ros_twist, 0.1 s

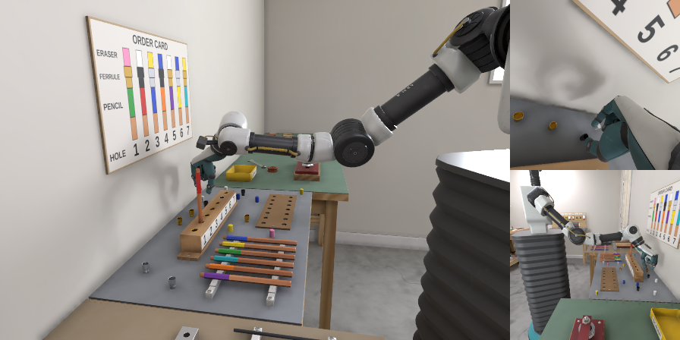R 571 -542 945, 1 -5 -100, 67 -74 4, 11, tips 15 29 124, 15 66 126, 7 43 74, -10 40 66, -22 39 59. Base. Camera 612 414 1254, -20 -95 -26, -98 21 -1

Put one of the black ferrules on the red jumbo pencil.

twist: {linear: {x: -0.009, y: -0.013, z: -0.058}, angular: {x: 0.11, y: 0.02, z: -0.15}}
gripper: {position: 0.011}
thumb: {thumb_x: 0.000, thumb_y: 0.000, thumb_z: 0.000}
index: {index_x: 0.000, index_y: 0.000, index_z: 0.000}
middle: {middle_x: 0.000, middle_y: 0.000, middle_z: 0.000}
ring: {ring_x: 0.000, ring_y: 0.000, ring_z: 0.000}
little: {little_x: 0.000, little_y: 0.000, little_z: 0.000}
cmd_vel: {linear: {x: 0.000, y: 0.000}, angular: {z: 0.00}}
